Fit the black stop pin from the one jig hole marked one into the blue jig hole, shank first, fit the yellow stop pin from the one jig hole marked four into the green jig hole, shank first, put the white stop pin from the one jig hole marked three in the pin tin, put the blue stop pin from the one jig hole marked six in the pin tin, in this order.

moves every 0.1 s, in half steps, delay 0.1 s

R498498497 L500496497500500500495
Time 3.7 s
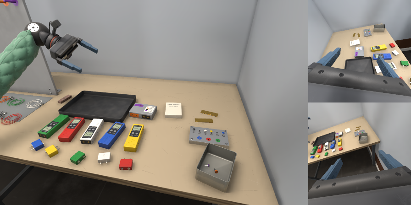C531 R507553251526549583595502469110e435595117 L434556423588545484465536414110e330591337

L510500493498498501500
L525508487498496504484
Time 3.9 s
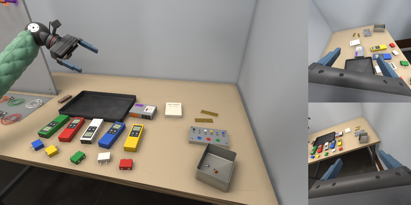C531 R507553251526549583595502469110e434595117 L435556423588546484466536413105e330591337

R500498497 L547516476498494507500
L566524469495492511488
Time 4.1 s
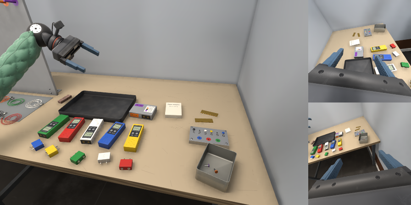C531 R507553251526549583595502469110e434595117 L439558421587548485467534412094e332592336

L582532462492490513500
L588534460492488513489
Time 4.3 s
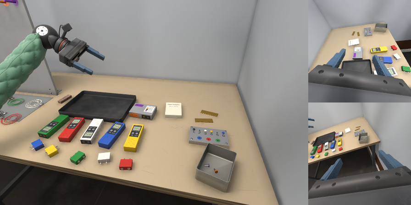C531 R507553251526549583595502469110e435595117 L448562417585552487468530410082e335593335

L586534459492486513500
L588534458493486515490
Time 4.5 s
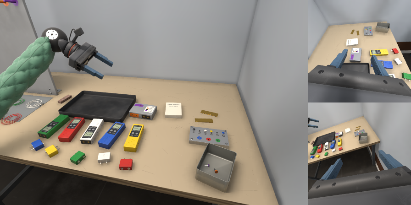C531 R507554251526549583595502469110e435595117 L458566413583555490471526408071e340594334

L587534456493488515500
L590534456492488513491
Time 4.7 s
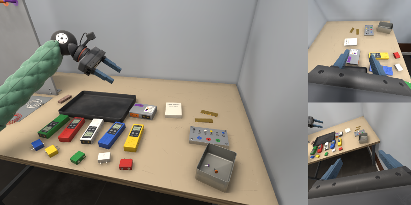C531 R507553251526549583595502469110e435595117 L467570409580560492474522406061e345595333

L588534460492488513500
L591536458492486513491
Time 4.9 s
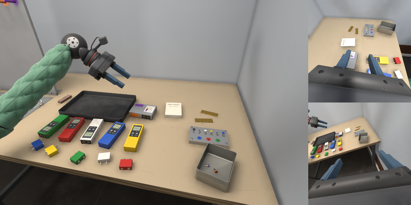C531 R507553251526549583595502469110e435595117 L477574404577563493477518404052e352596332

L586534459493488515500
L590534456493488515492
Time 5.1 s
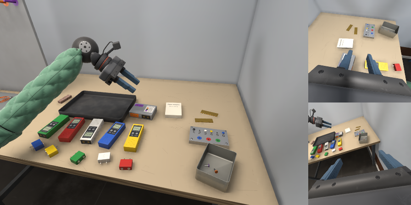C531 R507553251526549583595502469110e435595117 L486579400574567495481514403043e359597330

L586532459492488513500
L588536455492486513492
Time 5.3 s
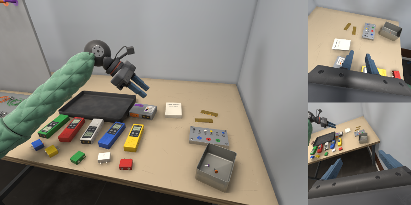C531 R507553251526549583595502469110e435595117 L496583396570571496485510402035e366597328

L588534458493486515500
L588534458493488515495
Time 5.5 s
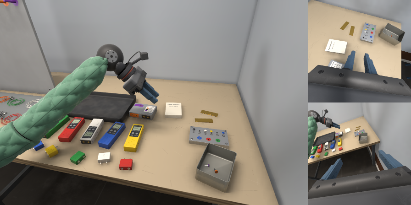C531 R507553251526549583595502469110e434595117 L505587391567575498489507401027e375597326

L583532461492488513500
L577530463492488513500
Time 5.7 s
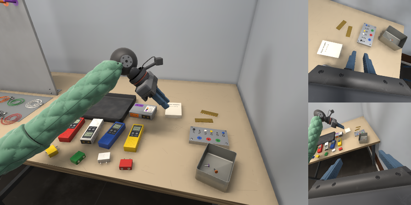C531 R507554251526549583595502469110e434595117 L514591387563578499493503400022e383597324

L564522468494492509500
L545514477498494507500
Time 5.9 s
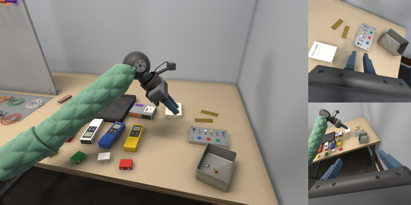C531 R507554251526549583595503469110e434595117 L522594383560580499497501400022e390596322

L522508486498496504500
L506500495498498501497
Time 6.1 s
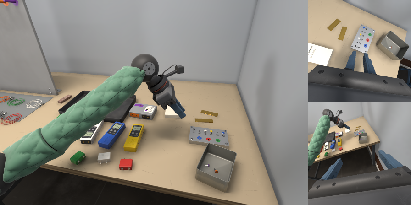C531 R507553251526549583595503469110e434595117 L525595382558581499498500400022e392595320

hold
hold
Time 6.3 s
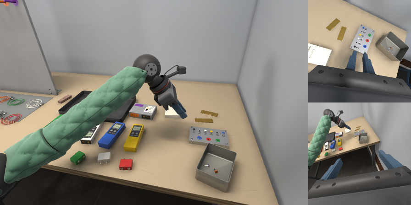C531 R507553251526549583595502469110e434595117 L525595382558581499498500400019e393595320

hold
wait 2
L497498500
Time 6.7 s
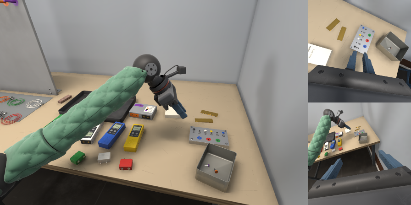C531 R507554251526549583595503469110e434595117 L525595382558581499498500400019e393595320

L496496501
L496494501
hold
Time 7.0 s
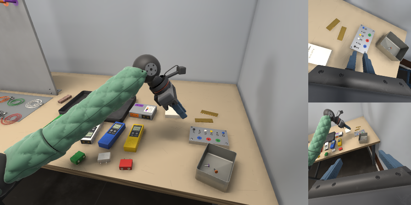C531 R507553251526549583595503469110e434595117 L525595382558581499498500400019e392595320

L497496500
hold
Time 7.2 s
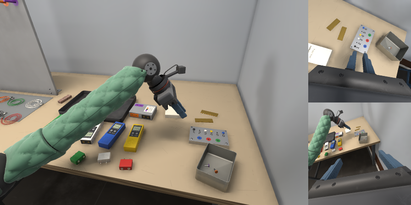C531 R507553251526549583595503469110e434595117 L525595382558581499498500400019e393595320

hold
L508510504500498500500
L520522507
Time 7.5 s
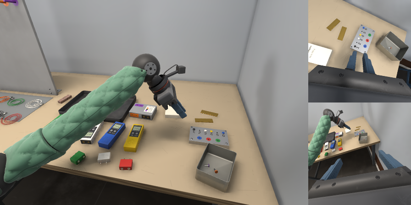C531 R507553251526549583595502469110e434595117 L525596382558581499499500400019e393595320

L535538511501496502500e528490507
L546550516501494502500e536486506
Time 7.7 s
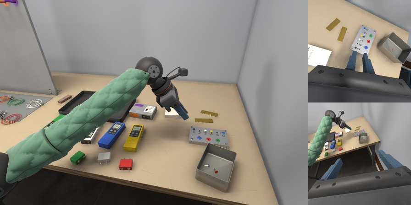C531 R507553251526549583595502469110e434595117 L529600383558582500500500400019e395594321

L547558517500492500500e540486500
L542558514500494500500e536486498
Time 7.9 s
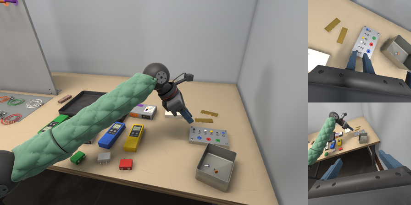C531 R507553251526549583595503469110e434595117 L534606385557582501503500400019e399593321

L526546508500496500500e524492499
L508530504
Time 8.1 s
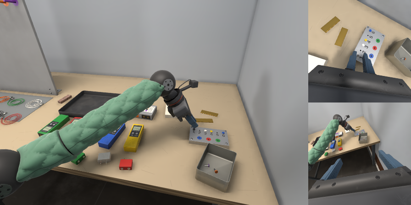C531 R507554251525549583595503469110e434595117 L538612386557582502504500400019e401592320

L498522501
L497510500
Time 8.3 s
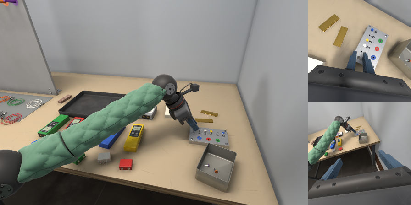C531 R507553251526549583595502469110e434595117 L538615386557582502504500400019e401593320

L497504500
hold
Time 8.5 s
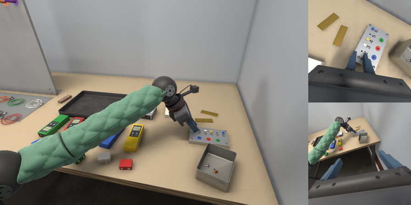C531 R507553251526549583595502469110e434595117 L538615386557582502504500400019e401593320

hold
hold
L497498500500500500489
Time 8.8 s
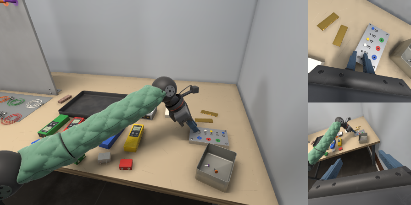C531 R507553251526549583595503469110e434595117 L538615386557582502504500400019e401593320

hold
L499498498
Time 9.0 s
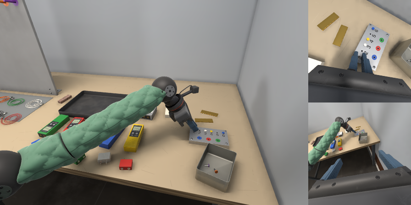C531 R507553251526549583595503469110e434595117 L538615386557582502504500400009e401593320

hold
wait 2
L497492500500500500497
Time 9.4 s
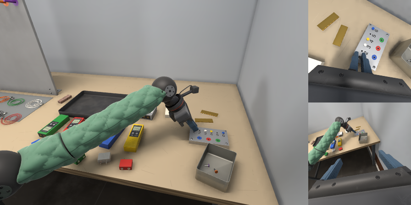C531 R507553251526549583595503469110e434595117 L538615386557582502505500400009e401593320

L497488500
L497484500
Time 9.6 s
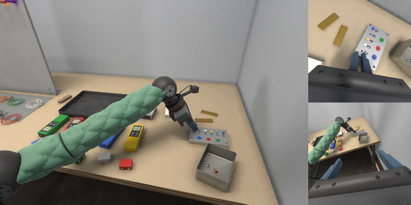C531 R507554251526549583595503469110e434595117 L538615386557582502505500400009e401593320

L499482498500500500497
L499480498
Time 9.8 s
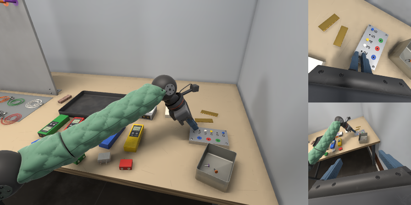C531 R507553251526549583595503469110e434595117 L538613386557582503505500400009e401593320

L499480496500500500497
L503480483
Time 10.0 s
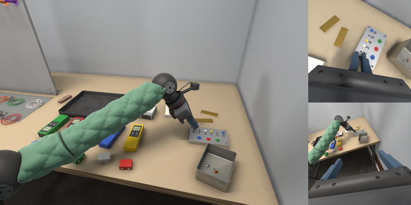C531 R507553251526549583595503469110e434595117 L538611386557582503505500400009e401593320

L507482465
L511488447e508504477
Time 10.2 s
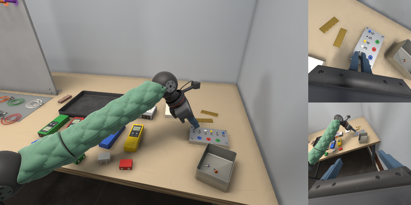C531 R507553251526549583595503469110e434595117 L539610383557582502505500400009e402593318

L513498443e507506475
L509508461
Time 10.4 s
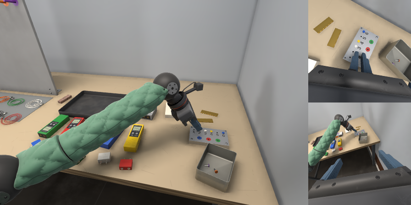C531 R507553251526549583595503469110e434595117 L540610376557582503505500400009e402594315

L503512483
L499508496
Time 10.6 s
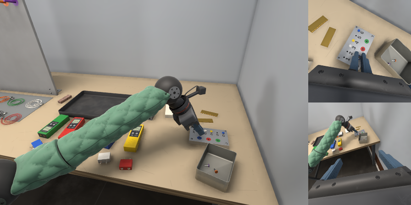C531 R507553251525549583595503469110e434595117 L541611374557582503505500400009e402595314

hold
L498498501
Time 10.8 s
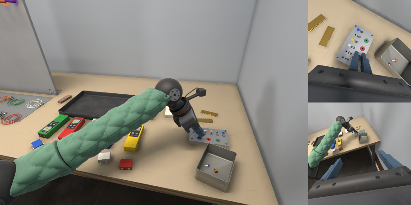C531 R507553251526549583595503469110e434595117 L541612374557582503505500400009e402595313

hold
hold
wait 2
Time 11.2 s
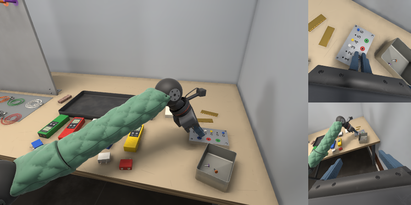C531 R507553251526549583595503469110e434595117 L541612374557582503505500400009e402595313

L498500501
hold
L497502500
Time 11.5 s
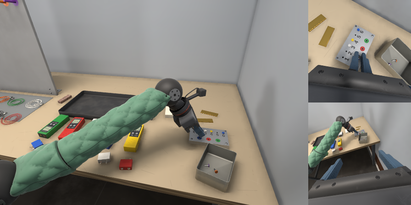C531 R507553251526549583595503469110e434595117 L541612374557582503505500400009e402595313

L497502500
L497502500
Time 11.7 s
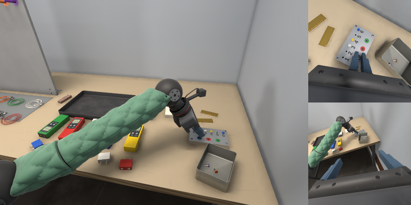C531 R507553251526549583595503469110e434595117 L541613374557582502505500400009e402595313

L498504501
L497506500
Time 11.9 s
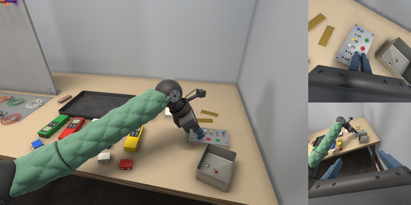C531 R507553251526549583595503469110e434595117 L541613374557582503505500400009e402595313

L497508500
L497508500
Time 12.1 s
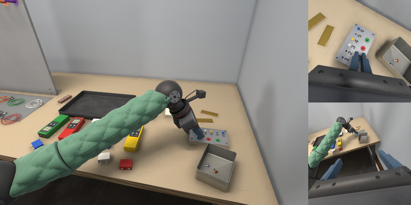C531 R507553251526549583595503469110e434595117 L541614374557582503505500400009e401595313

L497506500
hold
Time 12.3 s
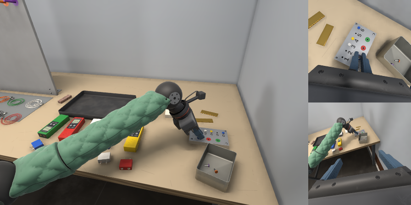C531 R507553251526549583595503469110e434595117 L541615374557582503505500400009e401595313

hold
L497498500500500500511
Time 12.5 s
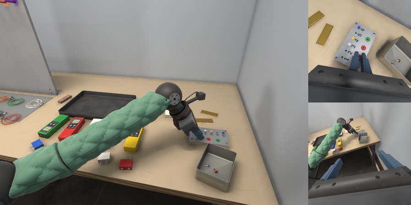C531 R507553251526549583595503469110e434595117 L541615374557582503505500400009e401595313

hold
hold
hold
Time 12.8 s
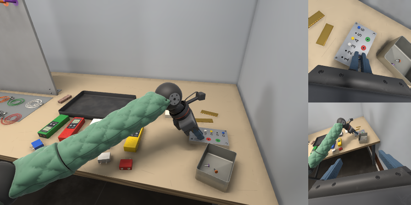C531 R507553251526549583595503469110e434595117 L541616375557582503505500400020e401595313

hold
hold
L500482500
